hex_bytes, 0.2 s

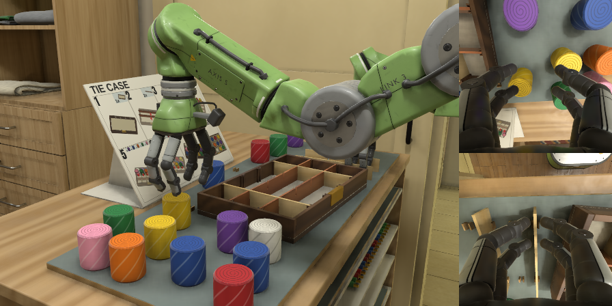R 331 342 1084, -1 100 0, -51 0 -86, 13, tips 18 -14 147, 18 14 147, -18 14 147, -18 -14 147. L -84 261 745, 0 100 0, -60 0 -80, 52, tips 18 34 147, 18 -34 147, -18 -34 147, -18 34 147. Base. Camera 386, 0 27 96, 100 0 0

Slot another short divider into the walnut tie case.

8027FF817800800800FB580080E8008007F480180080080080080080080080080080080080096D800800800800800800800800800800800800800800800
